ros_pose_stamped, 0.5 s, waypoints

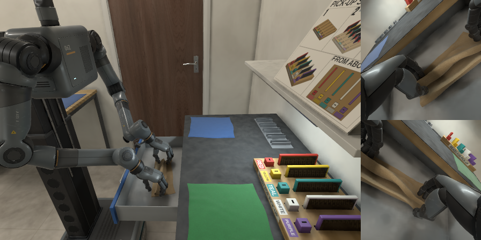R 405 -160 709, 0 0 -100, 100 -1 0, 37, tips 17 20 123, 26 73 125, 6 73 124, -15 74 121. L 417 32 710, 0 0 -100, -100 0 0, 28, tips 17 -24 124, 26 -69 124, 6 -69 125, -15 -69 121. Base. Camera 577 -812 1379, -6 89 -45, 100 4 -5
right_pose: {position: {x: 0.4054, y: -0.1599, z: 0.7086}, orientation: {x: -0.709, y: -0.705, z: 0.000, w: 0.001}}
right_gripper: {position: 0.0371}
right_thumb: {thumb_x: 0.0167, thumb_y: 0.0197, thumb_z: 0.1234}
right_index: {index_x: 0.0259, index_y: 0.0731, index_z: 0.1251}
right_middle: {middle_x: 0.0056, middle_y: 0.0734, middle_z: 0.1244}
right_ring: {ring_x: -0.0150, ring_y: 0.0737, ring_z: 0.1210}
left_pose: {position: {x: 0.4173, y: 0.0317, z: 0.7102}, orientation: {x: -0.708, y: 0.706, z: 0.000, w: 0.003}}
left_gripper: {position: 0.0281}
left_thumb: {thumb_x: 0.0168, thumb_y: -0.0244, thumb_z: 0.1238}
left_index: {index_x: 0.0255, index_y: -0.0689, index_z: 0.1244}
left_middle: {middle_x: 0.0056, middle_y: -0.0690, middle_z: 0.1246}
left_ring: {ring_x: -0.0146, ring_y: -0.0693, ring_z: 0.1210}
base: {forward: 0.0000, left: 0.0000, turn_left: 0.000}

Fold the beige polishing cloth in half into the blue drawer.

right_pose: {position: {x: 0.4059, y: -0.1598, z: 0.7086}, orientation: {x: -0.709, y: -0.705, z: -0.001, w: 0.001}}
right_gripper: {position: 0.0258}
right_thumb: {thumb_x: 0.0167, thumb_y: 0.0257, thumb_z: 0.1234}
right_index: {index_x: 0.0249, index_y: 0.0671, index_z: 0.1241}
right_middle: {middle_x: 0.0056, middle_y: 0.0684, middle_z: 0.1244}
right_ring: {ring_x: -0.0150, ring_y: 0.0687, ring_z: 0.1210}
left_pose: {position: {x: 0.4176, y: 0.0315, z: 0.7106}, orientation: {x: -0.708, y: 0.706, z: -0.003, w: 0.001}}
left_gripper: {position: 0.0168}
left_thumb: {thumb_x: 0.0168, thumb_y: -0.0314, thumb_z: 0.1238}
left_index: {index_x: 0.0255, index_y: -0.0649, index_z: 0.1244}
left_middle: {middle_x: 0.0056, middle_y: -0.0640, middle_z: 0.1246}
left_ring: {ring_x: -0.0146, ring_y: -0.0643, ring_z: 0.1211}
